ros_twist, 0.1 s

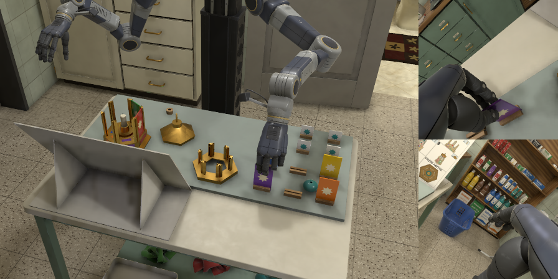R 421 -430 1004, 42 4 -90, 90 9 43, 96, tips 15 -12 123, 21 106 124, 4 106 125, -13 107 122, -28 104 102. L 638 389 931, 0 0 -100, -100 -6 0, 0, tips 15 -38 125, 24 -53 126, 6 -53 126, -10 -40 66, -22 -39 59. Base. Camera 1598 583 1813, -73 -27 -63, -35 94 1

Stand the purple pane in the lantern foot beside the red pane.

right_twist: {linear: {x: 0.000, y: 0.000, z: 0.000}, angular: {x: 0.00, y: 0.00, z: 0.00}}
right_gripper: {position: 0.096}
right_thumb: {thumb_x: 0.000, thumb_y: 0.000, thumb_z: 0.000}
right_index: {index_x: 0.000, index_y: 0.000, index_z: 0.000}
right_middle: {middle_x: 0.000, middle_y: 0.000, middle_z: 0.000}
right_ring: {ring_x: 0.000, ring_y: 0.000, ring_z: 0.000}
right_little: {little_x: 0.000, little_y: 0.000, little_z: 0.000}
left_twist: {linear: {x: -0.001, y: -0.008, z: 0.007}, angular: {x: 0.00, y: 0.00, z: 0.00}}
left_gripper: {position: 0.000}
left_thumb: {thumb_x: 0.029, thumb_y: -0.197, thumb_z: -0.108}
left_index: {index_x: -0.033, index_y: 0.092, index_z: -0.042}
left_middle: {middle_x: -0.009, middle_y: 0.088, middle_z: -0.047}
left_ring: {ring_x: 0.000, ring_y: 0.000, ring_z: -0.020}
left_little: {little_x: 0.007, little_y: -0.001, little_z: -0.026}
cmd_vel: {linear: {x: 0.000, y: 0.000}, angular: {z: 0.00}}
